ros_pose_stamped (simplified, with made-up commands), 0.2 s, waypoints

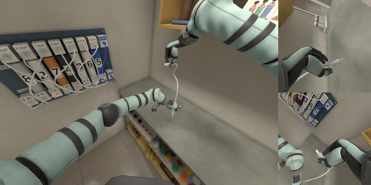R 523 -107 1331, 0 -1 -100, 86 51 0, 3, tips 14 28 104, 14 49 105, 6 38 53. L 534 -199 1003, 39 -30 -87, 33 93 -17, 25, tips 13 -21 105, 18 -58 105, 4 -58 105. Base. Head 4 38. Camera 95 4 1503, 77 6 -64, 7 -100 0
right_pose: {position: {x: 0.5227, y: -0.1074, z: 1.3306}, orientation: {x: 0.496, y: 0.868, z: -0.004, w: 0.003}}
right_gripper: {position: 0.0027}
right_thumb: {thumb_x: 0.0136, thumb_y: 0.0281, thumb_z: 0.1043}
right_index: {index_x: 0.0136, index_y: 0.0490, index_z: 0.1050}
right_middle: {middle_x: 0.0056, middle_y: 0.0378, middle_z: 0.0526}
left_pose: {position: {x: 0.5341, y: -0.1994, z: 1.0030}, orientation: {x: 0.142, y: 0.956, z: -0.123, w: 0.224}}
left_gripper: {position: 0.0247}
left_thumb: {thumb_x: 0.0125, thumb_y: -0.0207, thumb_z: 0.1046}
left_index: {index_x: 0.0177, index_y: -0.0579, index_z: 0.1053}
left_middle: {middle_x: 0.0037, middle_y: -0.0582, middle_z: 0.1051}
base: {forward: 0.0000, left: 0.0000, turn_left: 0.000}
head: {pan: 0.069, tilt: 0.662}

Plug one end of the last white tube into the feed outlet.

right_pose: {position: {x: 0.5226, y: -0.1074, z: 1.3308}, orientation: {x: 0.496, y: 0.868, z: -0.005, w: 0.004}}
right_gripper: {position: 0.0000}
right_thumb: {thumb_x: 0.0171, thumb_y: 0.0536, thumb_z: 0.0930}
right_index: {index_x: 0.0182, index_y: 0.0243, index_z: 0.0920}
right_middle: {middle_x: 0.0056, middle_y: 0.0378, middle_z: 0.0525}
left_pose: {position: {x: 0.5352, y: -0.2017, z: 0.9948}, orientation: {x: 0.144, y: 0.958, z: -0.114, w: 0.222}}
left_gripper: {position: 0.0203}
left_thumb: {thumb_x: 0.0125, thumb_y: -0.0247, thumb_z: 0.1046}
left_index: {index_x: 0.0177, index_y: -0.0549, index_z: 0.1053}
left_middle: {middle_x: 0.0037, middle_y: -0.0552, middle_z: 0.1051}
base: {forward: 0.0000, left: 0.0001, turn_left: 0.000}
